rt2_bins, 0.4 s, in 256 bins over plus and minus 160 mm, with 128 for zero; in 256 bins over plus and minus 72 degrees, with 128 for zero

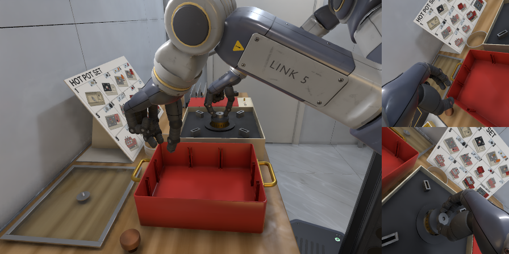R 403 69 109, -1 0 -100, 94 33 -1, 20, tips 16 29 124, 24 64 125, 6 64 125, -10 41 57, -22 42 51. L 383 431 192, 0 0 -100, -97 26 0, 24, tips 15 -27 124, 24 -66 125, 7 -66 125, -10 -40 66, -21 -39 60. Base. Camera 161 735 399, 42 -80 -43, -89 -45 -5

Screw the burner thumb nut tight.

0 128 129 128 129 127 64 242 127 121 130 129 131 129 128 131 130 128 128 128 128 128 128 128 128 128 128 128 128 190 128 128 128 128 128 128 128 128 128 128 128 128 128 128 128 128 128 128
